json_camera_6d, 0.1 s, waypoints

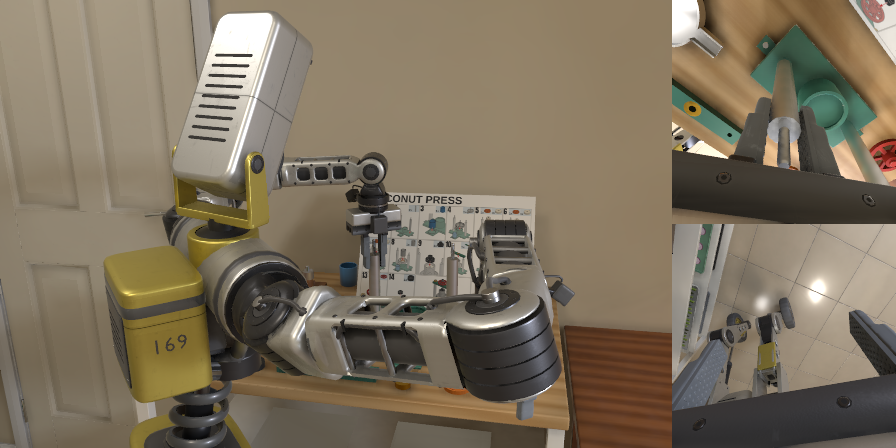R 222 224 948, 3 95 30, 37 27 -89, 110. L 84 82 1517, 3 95 30, 96 -12 27, 24. Base. Camera 720, -3 -95 -30
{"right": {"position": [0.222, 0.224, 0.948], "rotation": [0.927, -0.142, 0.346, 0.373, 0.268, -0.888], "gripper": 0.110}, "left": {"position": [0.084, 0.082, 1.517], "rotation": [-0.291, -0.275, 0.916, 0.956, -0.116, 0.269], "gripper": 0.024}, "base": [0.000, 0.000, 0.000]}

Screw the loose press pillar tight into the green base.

{"right": {"position": [0.222, 0.224, 0.948], "rotation": [0.925, -0.144, 0.351, 0.378, 0.261, -0.888], "gripper": 0.110}, "left": {"position": [0.084, 0.081, 1.517], "rotation": [0.523, -0.273, 0.807, 0.852, 0.128, -0.508], "gripper": 0.013}, "base": [0.000, 0.000, 0.001]}
